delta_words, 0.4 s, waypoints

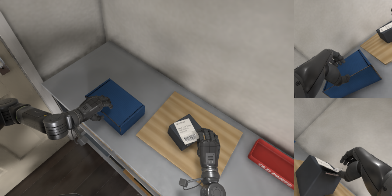R 249 741 340, 1 50 87, 1 -87 50, 24, tips 13 28 124, 21 66 125, 4 67 125, -12 67 121, -27 69 109. L -149 724 437, 34 86 38, -57 51 -65, 42, tips 15 -19 124, 21 -75 125, 4 -75 125, -12 -76 121, -28 -77 110. Base. Camera 856, 3 81 58, 100 -4 0

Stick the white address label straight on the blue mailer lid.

R right 1 down 2 away 1 tipaway 0 open 1t502499501i500500500m500499499r500500500l500500500 L right 0 tipaway 0 close 1t500500500i500500500m500501500r500500500l500500500 B500500500
